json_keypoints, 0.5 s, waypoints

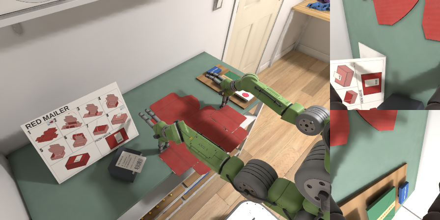R 677 -228 873, 72 1 -69, 69 0 72, 126, tips 18 -100 127, 18 100 130, -18 100 130, -18 -101 130. L 675 228 874, 73 1 -68, -68 -1 -73, 126, tips 18 100 127, 18 -102 129, -18 -102 129, -18 105 126. Base. Camera 149 587 1703, 52 -44 -73, -64 -76 0
{"right": {"points": [590.0, -229.4, 956.4, 626.1, -228.2, 820.7, 727.2, -228.7, 926.1], "thumb": [18.4, -100.5, 127.5], "index": [18.4, 99.6, 130.4], "middle": [-18.4, 99.6, 130.4], "ring": [-18.4, -100.8, 129.6]}, "left": {"points": [587.4, 227.3, 956.3, 625.1, 227.9, 821.0, 724.9, 228.8, 927.6], "thumb": [18.4, 100.3, 127.4], "index": [18.4, -101.6, 129.0], "middle": [-18.4, -101.6, 129.0], "ring": [-18.4, 105.4, 126.5]}, "base": [0.0, 0.0, 0.000]}

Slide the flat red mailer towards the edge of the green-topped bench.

{"right": {"points": [593.4, -228.6, 972.4, 628.6, -227.3, 836.4, 730.4, -225.7, 941.2], "thumb": [18.4, -90.6, 135.8], "index": [18.4, 88.3, 137.5], "middle": [-18.4, 88.3, 137.5], "ring": [-18.4, -91.0, 135.6]}, "left": {"points": [587.0, 226.6, 972.3, 624.0, 226.7, 836.8, 724.3, 227.9, 942.9], "thumb": [18.4, 89.6, 136.5], "index": [18.4, -89.8, 136.2], "middle": [-18.4, -89.8, 136.2], "ring": [-18.4, 90.1, 136.4]}, "base": [0.0, 0.1, 0.000]}
